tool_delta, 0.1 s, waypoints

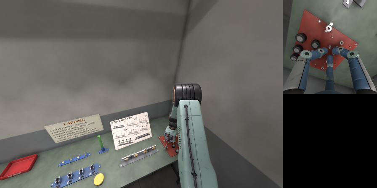R 246 747 523, 0 100 0, -37 0 93, 15, tips 0 -16 146, 14 8 146, -13 8 146. Base. Camera 800, 0 49 87, 100 0 0

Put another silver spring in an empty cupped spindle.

R500500515500500499499t500501500i500500500m500499500 B500500500
